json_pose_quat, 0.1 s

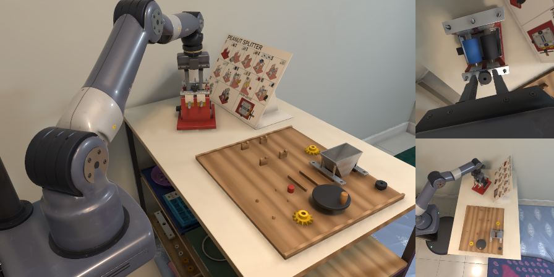R 611 337 1005, -1 0 -100, 83 -56 -1, 35. Base. Camera -42 -532 1423, 54 67 -51, 76 -65 -3
{"arm": {"position": [0.611, 0.337, 1.005], "rotation": [0.003, -0.885, -0.466, 0.003], "gripper": 0.035}, "base": [0.000, 0.000, 0.000]}

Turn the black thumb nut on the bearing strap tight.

{"arm": {"position": [0.612, 0.338, 1.005], "rotation": [0.004, -0.754, -0.657, 0.000]}}
